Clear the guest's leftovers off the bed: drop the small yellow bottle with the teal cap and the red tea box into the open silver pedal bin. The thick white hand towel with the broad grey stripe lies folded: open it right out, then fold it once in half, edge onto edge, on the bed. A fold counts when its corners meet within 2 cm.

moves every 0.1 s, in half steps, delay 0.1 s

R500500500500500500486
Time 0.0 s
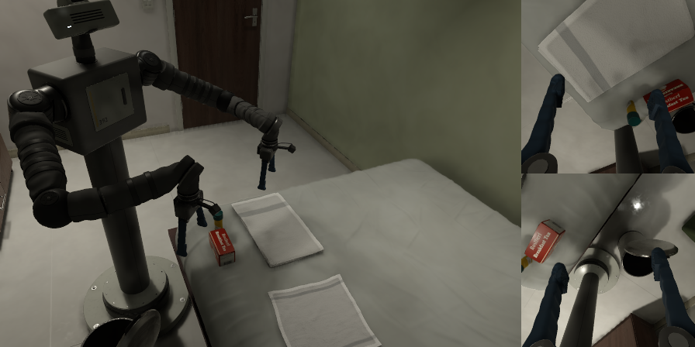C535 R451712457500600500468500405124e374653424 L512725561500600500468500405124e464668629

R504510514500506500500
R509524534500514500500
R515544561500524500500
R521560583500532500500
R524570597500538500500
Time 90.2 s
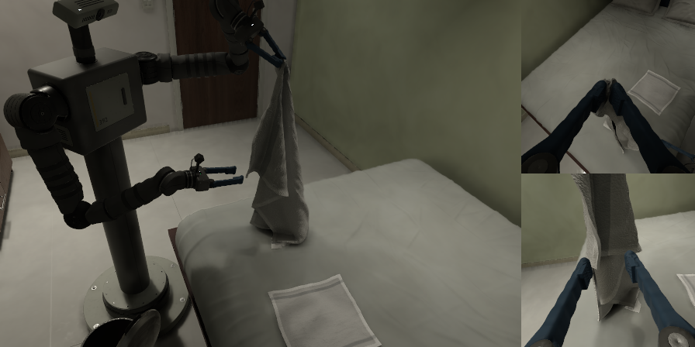C535 R484693523588517544545500411050e350714485 L518596546575557466445526421005e477621622

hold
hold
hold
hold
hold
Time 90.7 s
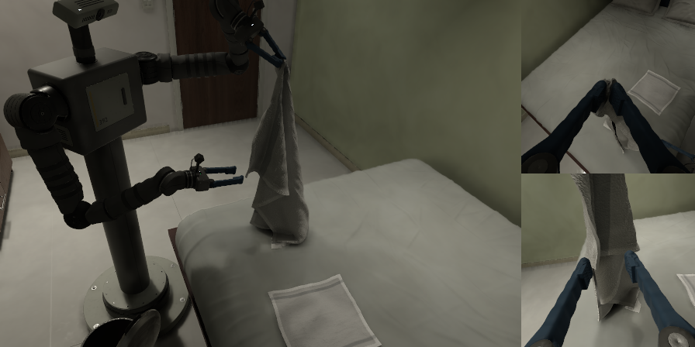C535 R484693523588517544545500411050e350714485 L518596546575557466445526421005e477621622

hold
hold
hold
R506504507510488498494
R511506510518476496500
R517510510525466494500e533466396
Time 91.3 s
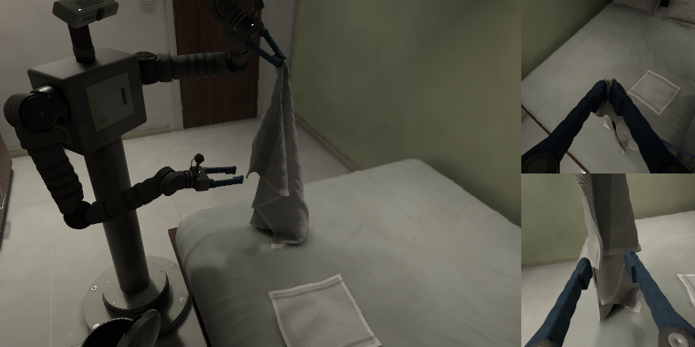C535 R484693524588517545546500411050e350714484 L518596546575557466445526421005e477621622

R518510506528464495500
R518510506530462495500
R517510504530464495500
R517508504529462493500
R516504508531462493500
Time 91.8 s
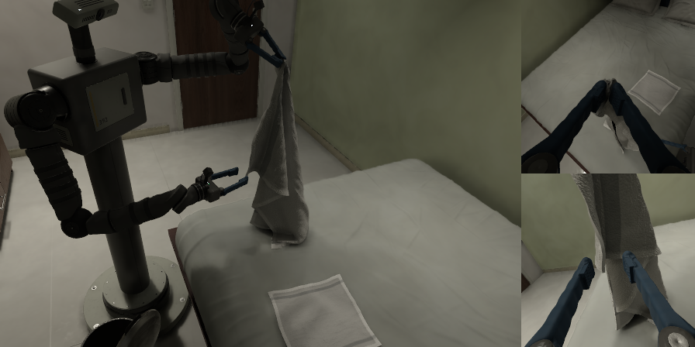C535 R487696526575504567566513426044e357708468 L518596546575557466445526421005e477621622

R517500510531462491500
R515498513531464491500
R516496515527468492500
R514498517523472494500
R518496523516480496500
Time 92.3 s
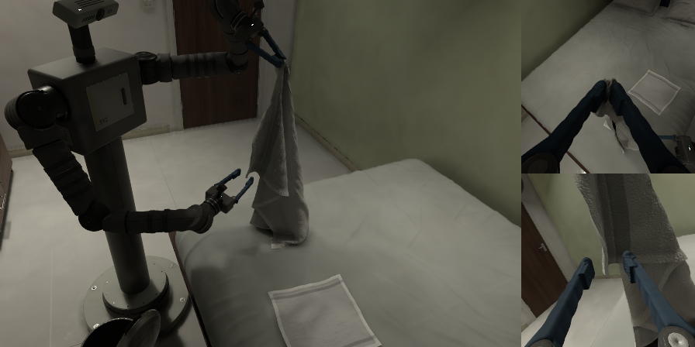C535 R491697528555486582583522448044e371704474 L518596546575557467445526421005e477621622

R521496530
R523494536
R523492538
R523492538
R521490538
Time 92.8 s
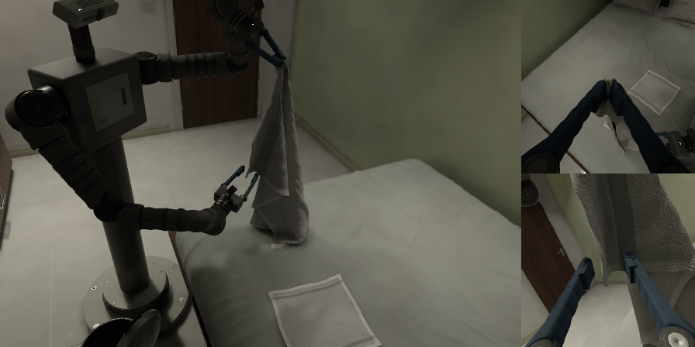C535 R495695534547479585587524457044e382699480 L518596546575557466445526421005e477621622

R515494527
hold
hold
R500500502
hold
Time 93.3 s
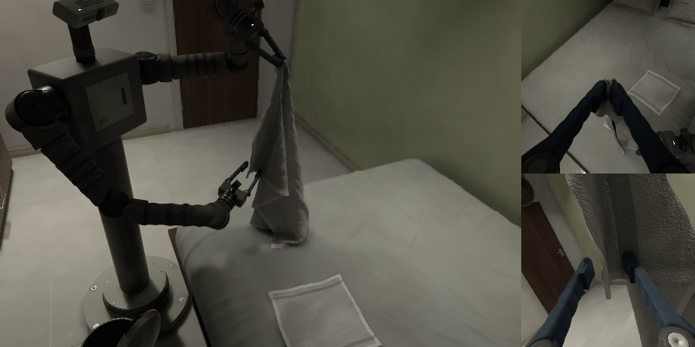C535 R497694538548479585587524457044e383698482 L518596546575557466445526421005e477621622

hold
R500500500500500500486
hold
hold
hold
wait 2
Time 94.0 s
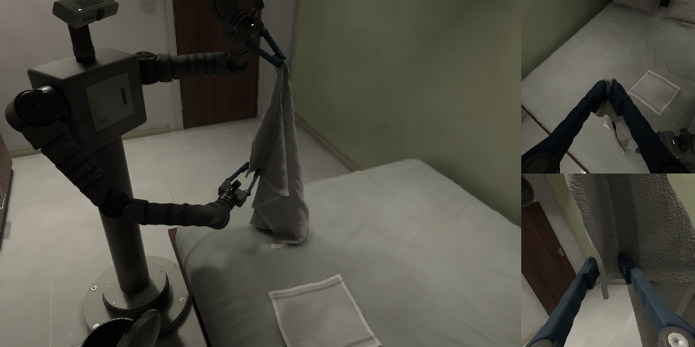C535 R497694538548479585587524457030e383698482 L518596546575557466445526421005e477621622

R500500500500500500485
R500502500
R500502500500500500485
R500500500
hold
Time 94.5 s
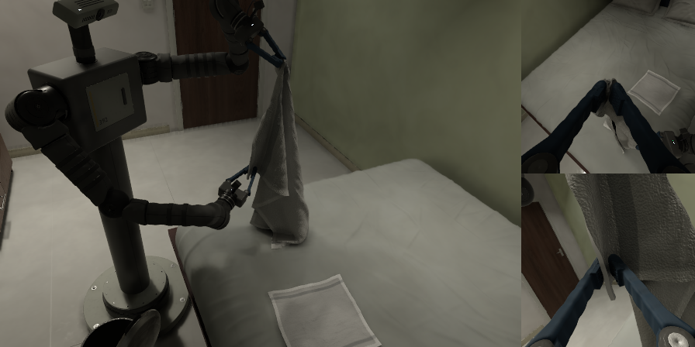C535 R497695538548479585587524457002e383698482 L518596546575557466445526421005e477621622

R500500500
hold
R500500500
hold
hold
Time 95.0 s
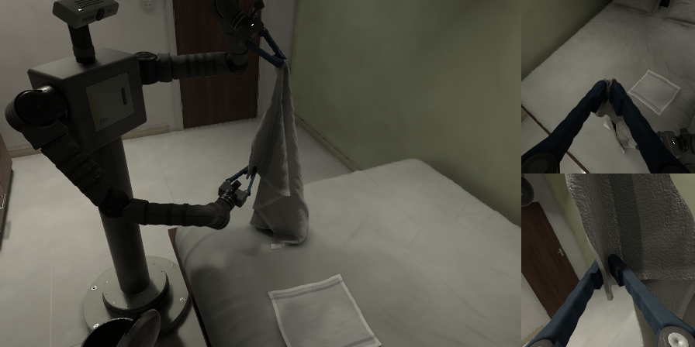C535 R497695538548479585587524457002e383698482 L518596546575557466445526421005e477621622

hold
R504476491489504498500 L511494504
R508450480479510497500e488496451 L524490507500500498500e499494504
R513422468466514494500e488486423 L533486509500498498500
R515404461459516493500e496470404 L538484512501498496500
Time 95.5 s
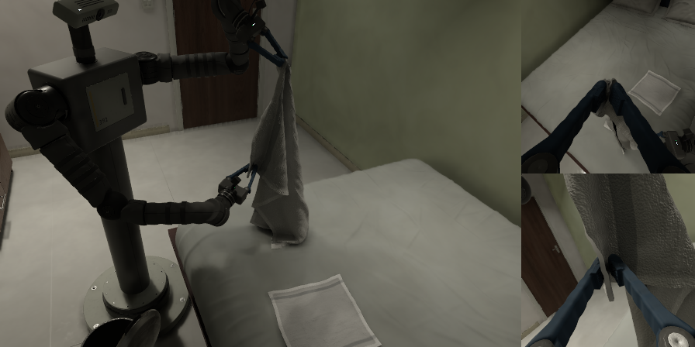C535 R498690537550484585586520453002e382698480 L520595546575557467445526421005e477621622

R517394459457518492500 L542482513501498496500
R518392457455518492500 L549480515502498493500
R518390455455518490500 L553478516503498493500
R518390455453518491500 L556478518503496493500
R518388455453518493500 L556476518503496493500
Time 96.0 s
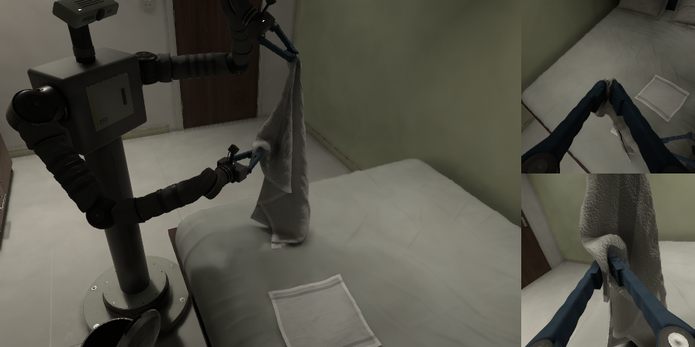C535 R502670528559507580580500440002e384689461 L529591549577555469447529420005e477621621

R518388455453520493500 L556476518503496493500
R518390453453520493500 L556476520502496491500
R518390453453520493500 L556476518502498491500
R518390453453518493500 L558476519502496491500
R518388453453520493500 L558476519504496493500
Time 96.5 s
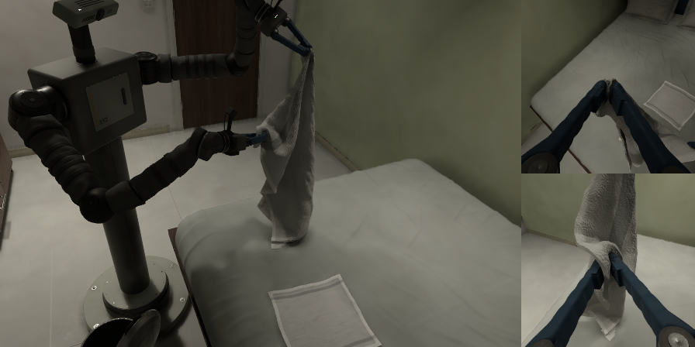C535 R505648519570527566572475435002e390668445 L540587552580553471450533420005e478622617

R518388453453520493500 L558476519504496493500
R518386453453520491500 L558476517504496491500
R518388453451520491500 L558476517e502500475
R517388451451518493500 L558476519502496491500e502498475
R517386451453520493500 L556476518502496491500
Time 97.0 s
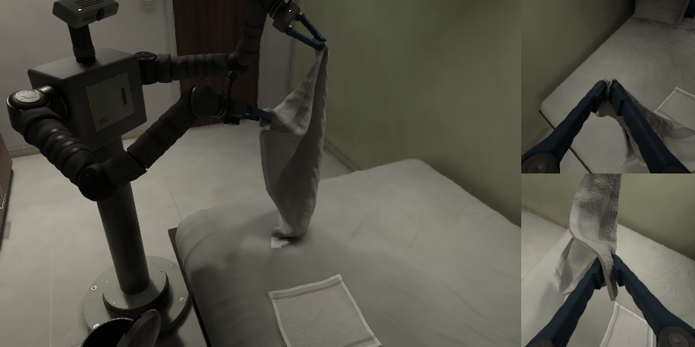C535 R509624509580543543560448439002e398639440 L553582556583550474453536420005e478620613

R517386451453520493500 L556476520504496491500
R518386453453520491500 L556476520504496491500
R517386451453520491500 L556476518504496491500
R517386451453520493500 L555478516504496493500
R517384451453520493500 L553478516504496493500
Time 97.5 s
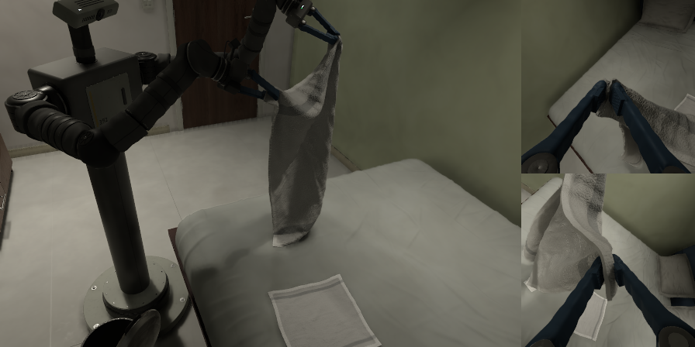C535 R513602499586548517550428452002e402616443 L564578560585547477456541420005e478616610

R516384453453520493500 L551476517503496493500
R516384453453518491500 L549480517502496491500
R516388453453518491500 L543482515
R514392456455518492500 L534486513503498493500
R512408462461516493500 L529486510503498495500
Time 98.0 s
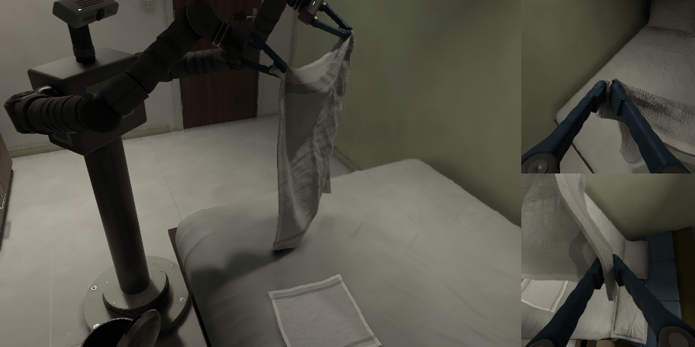C535 R516582491589546494542414470002e403600450 L573574563587544479459543420005e478613609

R507428470470512495500 L525488509503498495500
R504454483483508496500 L517492504
hold
R501492498
R500498500498500499500
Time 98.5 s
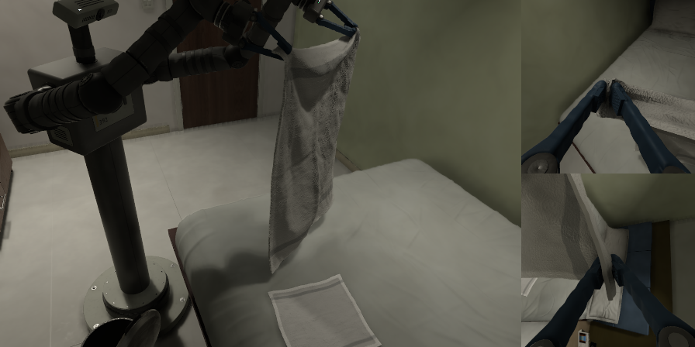C535 R517570486589541481538409481002e404590457 L577572564588543480460545420005e477610608

hold
hold
hold
hold
hold
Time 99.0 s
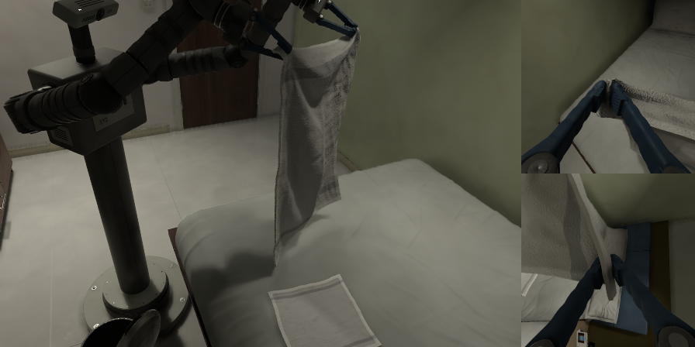C535 R517570486589541481538409482002e404590457 L577572564588543480460545420005e477610608

L500498500501498498500
hold
hold
L500500500
R500500500
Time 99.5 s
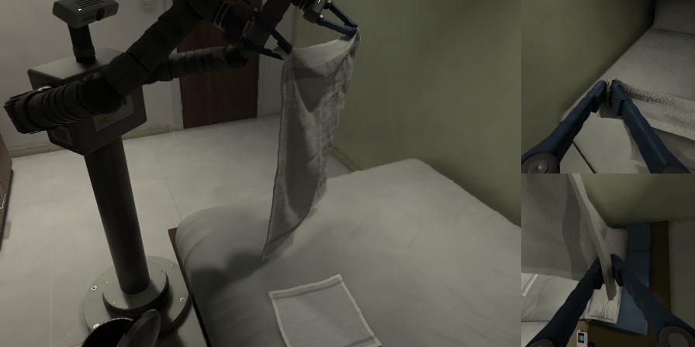C535 R517570486589541481538409482002e404590457 L577572564589542481461545420005e477610608

hold
hold
hold
hold
hold
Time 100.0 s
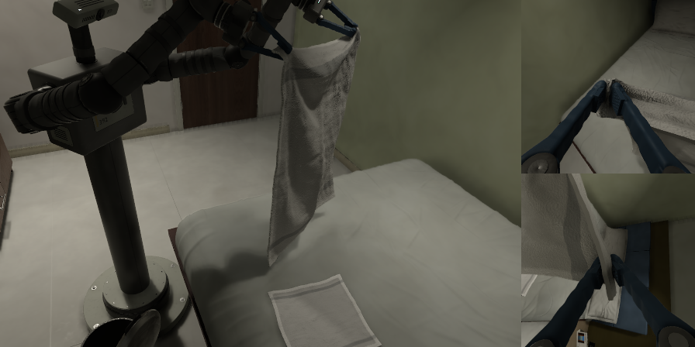C535 R517570486589541481538409482002e404590457 L577572564589542481461545420005e477610608

hold
hold
E500510
E500535
E500566
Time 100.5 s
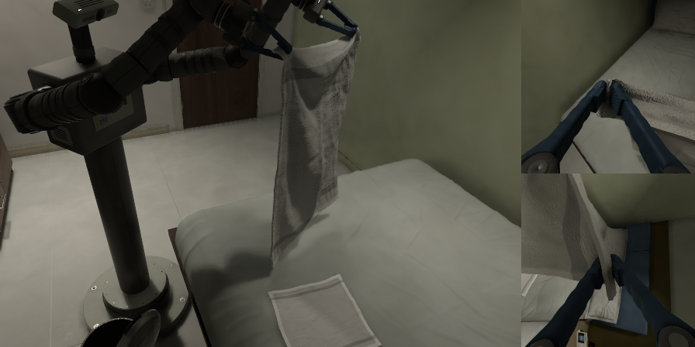C535 R517570486589541481538409482002e404590457 L577572564589542481461545420005e477610608

E500590
E500596
E500579
hold
hold
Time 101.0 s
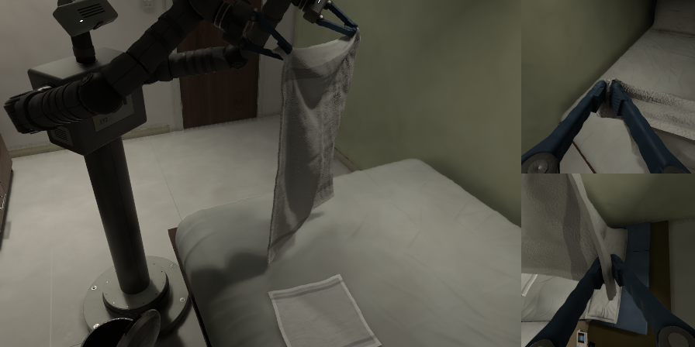C535 R517570486589541481538409482002e404590457 L577572564589542481461545420005e477610608

hold
hold
hold
hold
hold
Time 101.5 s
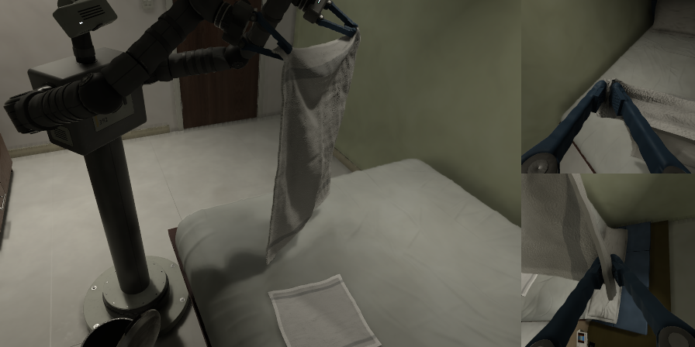C535 R517570486589541481538409482002e404590457 L577572564589542481461545420005e477610608

hold
R525498477497500495500 L526496481497502488500
R555496456495500489500 L556494460492502475500
R588494430492500483500 L586492438487504462500
R607496413491500478500 L600490427483504455500
